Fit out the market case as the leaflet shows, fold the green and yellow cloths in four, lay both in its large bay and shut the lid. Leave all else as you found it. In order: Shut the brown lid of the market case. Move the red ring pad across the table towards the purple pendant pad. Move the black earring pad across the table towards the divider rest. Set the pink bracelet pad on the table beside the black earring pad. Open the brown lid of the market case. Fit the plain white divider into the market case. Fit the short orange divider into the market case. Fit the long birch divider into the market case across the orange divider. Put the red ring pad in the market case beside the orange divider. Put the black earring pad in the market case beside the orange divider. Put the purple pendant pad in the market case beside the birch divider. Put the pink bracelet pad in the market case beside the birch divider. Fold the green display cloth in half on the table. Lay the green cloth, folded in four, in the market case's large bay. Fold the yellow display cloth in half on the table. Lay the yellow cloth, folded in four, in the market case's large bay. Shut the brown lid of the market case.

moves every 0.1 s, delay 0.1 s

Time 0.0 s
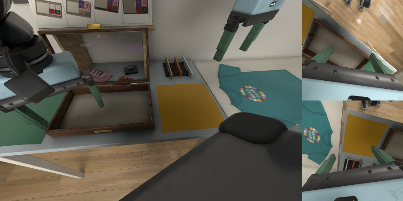C549 R559541330501600500413500450110e622499289 L456556287501600500413501451110e395513240 E470550

hold
B501502497
B504506490
B507512481
B511518472
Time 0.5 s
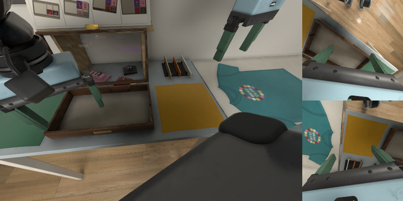C549 R558541330500600500413500450110e622499289 L455556287501600500413501451110e394513240 E470550

B515524465
B517528458
B519530453
B521532449
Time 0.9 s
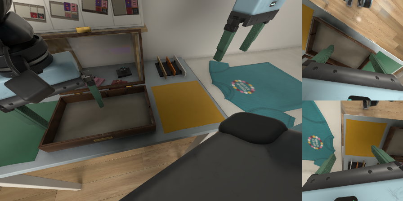C549 R559541330501600500413500450110e622499289 L455556287501600500413501451110e395513240 E470550

B522533448
B521533448
B520532450
B519529453
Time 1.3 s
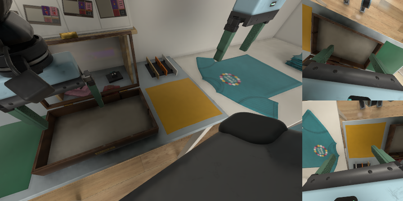C549 R559541330501600500413500450110e622499289 L456556287501600500413501451110e395513240 E470550

B517526459
B514522466
B510517473
B507511482
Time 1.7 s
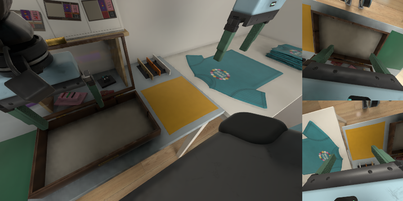C549 R559541330501600500413500450110e623499289 L456556287501600500413501451110e395513240 E470550

B503505491
hold
hold
hold
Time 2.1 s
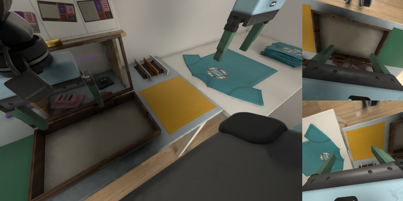C549 R558541330501600500413500450110e622499289 L455556287501600500413501451110e395513240 E470550

hold
hold
E512493
E538478
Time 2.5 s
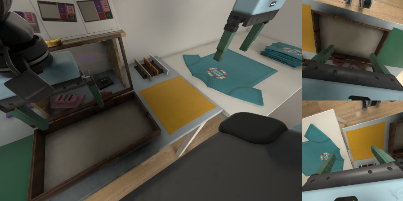C549 R560541329501600500413500451110e623499287 L456556288501600500413501452110e395513241 E471549

E570459
E593446
E597443
E579454
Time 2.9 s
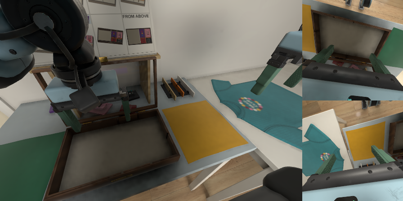C538 R589545301501600499401500484110e635503240 L478560297501600500401501484110e404517273 E490538

E548472
hold
hold
hold
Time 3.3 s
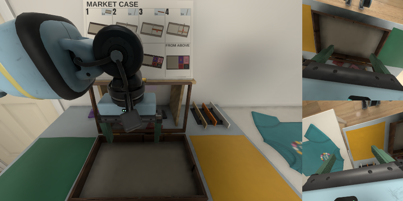C532 R600547284500600499400500500110e634505217 L489562298501600500400501500110e413519287 E500532

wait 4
R501500500
R502501499500501501500
R504502499500502501500
R506502498501503501500e503505495
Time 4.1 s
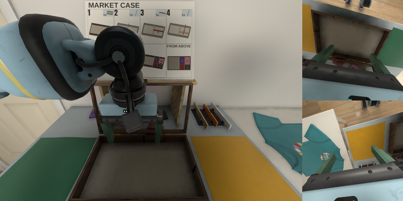C532 R600547284500600499400500501110e635506216 L489562298501600500400501501110e413519287 E500532

R507503498501504502500e504507493
R508504497501504503500e505509492
R510506497501504503500e506511492
R510507497501505504500e507514492
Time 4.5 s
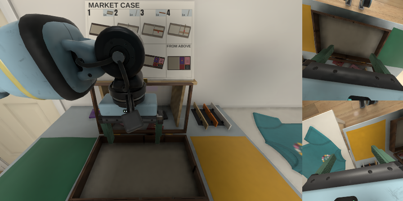C532 R604549283496600501400496507110e637510212 L489562298501600500400501501110e413519287 E500532

R510509497500505504500e507516493
R510510497500505504500e507518493
R509511497501506505500e507519493
R507513498501505506500
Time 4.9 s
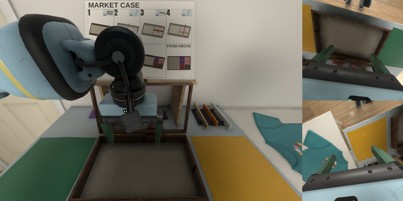C532 R608553281490599503402489515110e641518209 L489562298501600500400501501110e413519287 E500532

R505515500500504506500
R503516502499504506500e506522502
R500516503499504506500e506524503
R497516504500502506500e506527504
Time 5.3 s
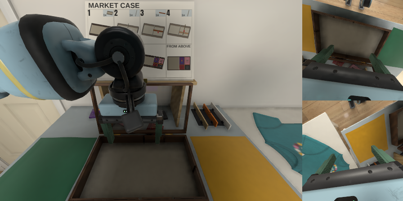C532 R610560281480598504404480522110e644529209 L489562298501600500400501501110e413519287 E500532

R494517505500501505500e505527507
R490517507499500505500e503523513
R487515510499499505500e503522515
R485514511499499504500e502520519
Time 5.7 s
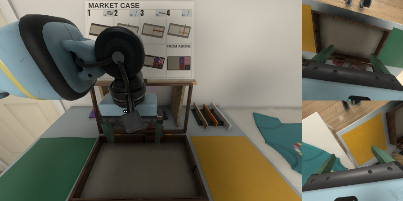C532 R606567284472596503407472523110e645540214 L489562298501600500400501501110e413519287 E500532

R483512512499498503500e500519521
R481511512499497502500e499516524
R480509512499496500500e498513526
R479507513499495499500e496507526 Le500501500
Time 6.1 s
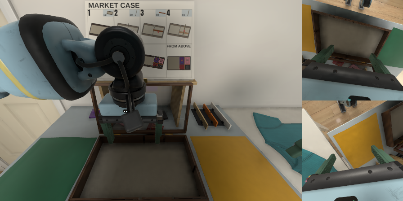C532 R599573290468595500407469520110e645548224 L489563299501600500400501501110e413519288 E500532

R478505513499495499500e495504527
R478503513500495498500e494500527
R479502512500495496500e494497525
R481501510500495495500e493495524
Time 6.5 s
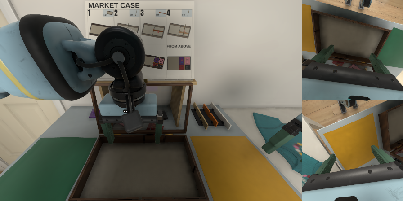C532 R589574295471596497405472513110e642547236 L489562298501600500400501501110e413519287 E500532

R482499509501496495500e493493521
R484498509501496494500e492490521
R486498508501496494500e492489519
R488497507501497493500e492487518
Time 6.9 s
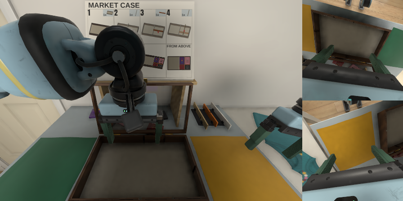C532 R581574299480598496402481506110e638543246 L489562298501600500400501501110e413519287 E500532

R489497506501497493500e493487516
R491497506502498494500e492487513 Le500500500
R493496505502498494500e493487510
R495496504501498494500e494489509
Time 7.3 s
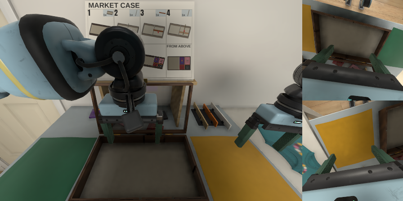C532 R577572302491600498400491502110e635537252 L489562298501600500400501501110e413519287 E500532

R496497504501499495500e494490508
R497498503501499496500e494491507
R498498502501499497500
R498498502501500498500
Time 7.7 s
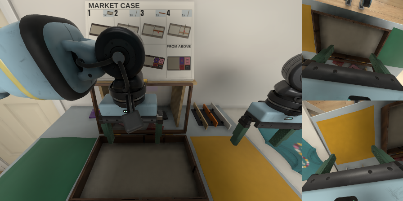C532 R575571304498600499400498500110e633534255 L489562298501600500400501501110e413519287 E500532

R499498501501500498500e498496502
Re499495500
R500500500
hold
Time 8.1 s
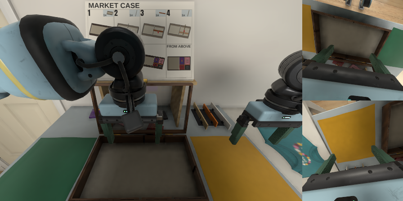C532 R575571304500600500400500500110e632533255 L489562299501600500400501501110e413519288 E500532

hold
L500499501500500500460
L500495503500500500460
L501488506501500500460
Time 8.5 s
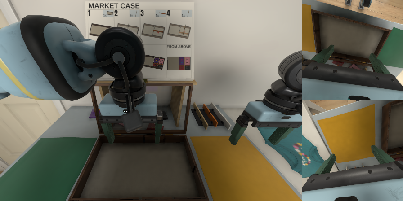C532 R575571304500600500400500500110e632533255 L489562299501600500400501501094e413519287 E500532

L502477513502500500474
L502468520503500500500
L502462525503500500500
L503459528503500500500
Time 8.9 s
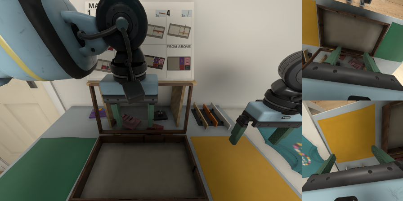C532 R575571304500600500400500500110e632533255 L490548307501600503400501501068e417514286 E500532

L503462534504499500500
L503468540504499501500
L503476545504500501500e529488498
L503485549504500500500e531492499
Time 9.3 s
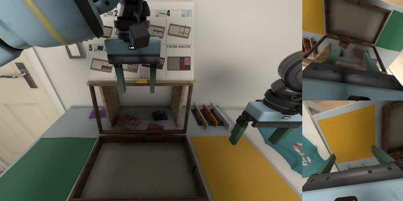C532 R575571304500600500400500500110e632533255 L492534325500600508400500500068e428507285 E500532

L502490548504500500500
L501495542504500500500
L501501527
L500506512
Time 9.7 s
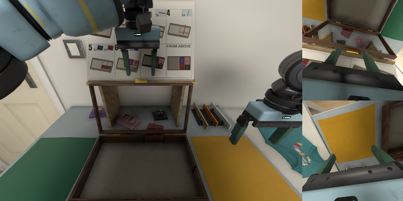C532 R575571304500600500400500500110e632533255 L492531342500599512400500500068e441507285 E500532

L500506504
hold
L500500501501500500500
hold
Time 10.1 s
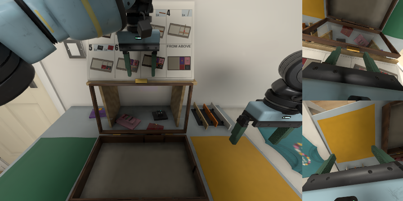C532 R575571304500600500400500500110e632533255 L492532343500599513400500500068e441508286 E500532

L500500500
hold
hold
L500504500
L500508500
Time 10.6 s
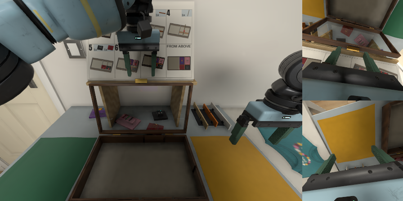C532 R575571304500600500400500500110e632533255 L492533343500599514400500500068e440508286 E500532

L499511500
L498513500500499500500
L499513500
L500510500
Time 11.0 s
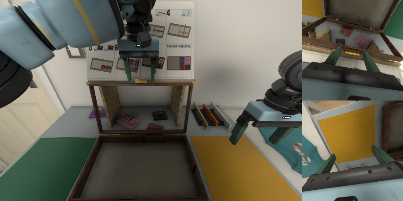C532 R575571304500600500400500500110e632533255 L492539343500599514400500499068e437511287 E500532

hold
L500502500500500501462
hold
hold
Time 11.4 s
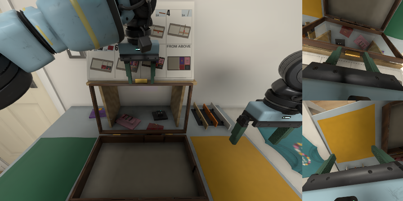C532 R575571304500600500400500500110e632533255 L492539343500599514400500499051e437511288 E500532

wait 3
L499502500
hold
hold
L499501494
L499500486499501500500
